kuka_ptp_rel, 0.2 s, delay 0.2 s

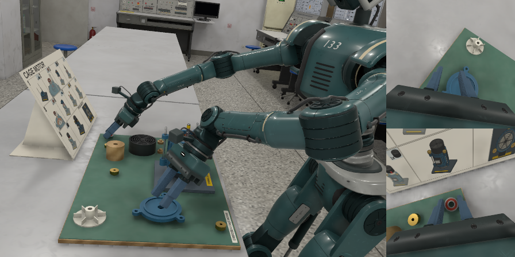R joints 65 34 -85 57 -131 41 47, 689 -297 30, 61 -7 -79, -10 -100 1, 31. L joints 80 45 -104 110 -141 76 100, 518 225 95, 54 22 -81, 38 -93 0, 39. Torso joints 427. Base. Camera 571 962 540, -13 -93 -35, -99 10 11

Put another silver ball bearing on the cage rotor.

R: PTP_REL {A1 1.42, A2 1.82, A3 0.43, A4 3.99, A5 -0.11, A6 2.81, A7 0.83}
R: GRIP(18.0)
L: PTP_REL {A1 0.01, A2 0.05, A3 0.00, A4 0.09, A5 -0.04, A6 0.03, A7 0.04}
